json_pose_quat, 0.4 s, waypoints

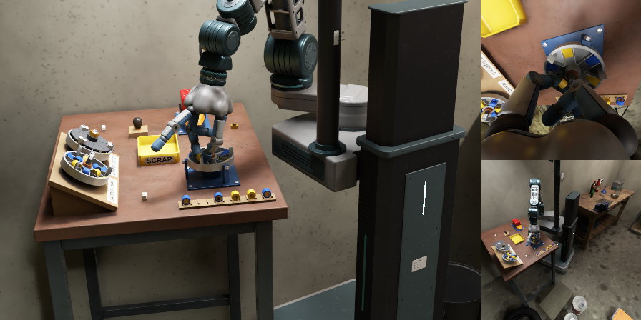R 27 452 72, -4 25 -97, -99 -15 0, 10, tips 0 -14 158, -23 0 99, 0 15 159, -123 0 138. Base. Camera -1363 1110 714, 81 -44 -40, -49 -87 -3
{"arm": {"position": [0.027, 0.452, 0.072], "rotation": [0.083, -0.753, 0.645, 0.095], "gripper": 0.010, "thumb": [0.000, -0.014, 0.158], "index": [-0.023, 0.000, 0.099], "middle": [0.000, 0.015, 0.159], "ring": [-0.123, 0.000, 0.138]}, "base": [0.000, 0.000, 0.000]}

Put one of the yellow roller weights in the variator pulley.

{"arm": {"position": [0.027, 0.452, 0.071], "rotation": [0.084, -0.753, 0.646, 0.096], "gripper": 0.000, "thumb": [0.000, -0.009, 0.156], "middle": [0.000, 0.008, 0.155], "ring": [-0.126, 0.000, 0.136]}}
